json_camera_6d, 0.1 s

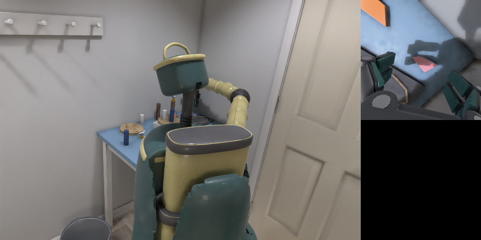R 90 -87 1962, -9 91 40, 40 -33 85, 106. Base. Camera 736, 9 -91 -39
{"arm": {"position": [0.090, -0.087, 1.962], "rotation": [-0.910, -0.240, 0.338, 0.403, -0.328, 0.854], "gripper": 0.106}, "base": [0.000, 0.000, 0.000]}

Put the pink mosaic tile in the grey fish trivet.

{"arm": {"position": [0.091, -0.068, 1.975], "rotation": [-0.909, -0.242, 0.338, 0.405, -0.333, 0.852], "gripper": 0.106}, "base": [0.000, 0.000, 0.000]}
